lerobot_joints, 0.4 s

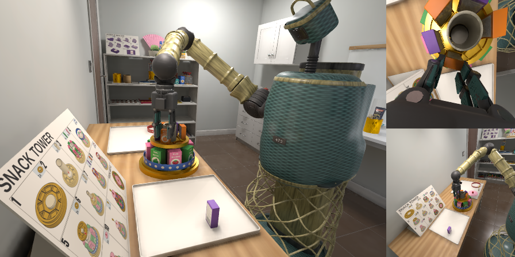R joints 142 41 44 115 -58 -70 11, 649 -198 164, 0 0 -100, -67 75 0, 35. Torso joints 465. Camera 1007 442 400, -58 -76 -29, -80 60 5
{"j1.pos": 141.9, "j2.pos": 40.8, "j3.pos": 43.5, "j4.pos": 114.8, "j5.pos": -58.0, "j6.pos": -70.4, "j7.pos": 10.7, "grip.pos": 31, "t1.pos": 464.7}

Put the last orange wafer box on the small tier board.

{"j1.pos": 141.9, "j2.pos": 40.8, "j3.pos": 43.5, "j4.pos": 114.9, "j5.pos": -58.0, "j6.pos": -70.3, "j7.pos": 10.7, "grip.pos": 36, "t1.pos": 464.7}
